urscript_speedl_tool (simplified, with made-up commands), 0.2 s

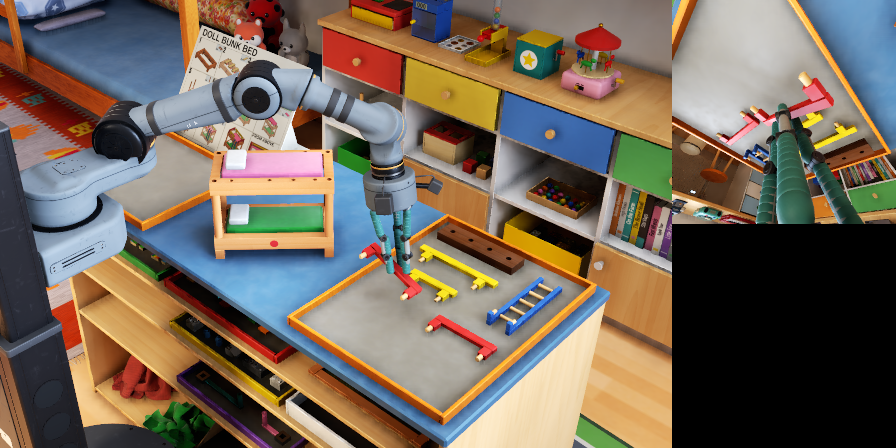R 132 1015 1382, 14 98 -14, -71 20 68, 22. Base. Camera 1106, 0 55 83, 100 -1 0

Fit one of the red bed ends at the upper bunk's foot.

speedl(in_tool([-0.003, 0.002, -0.044, -0.52, 0.01, -0.01]), a=5)
rq_move(218)
set_base([0.000, 0.000, 0.00])
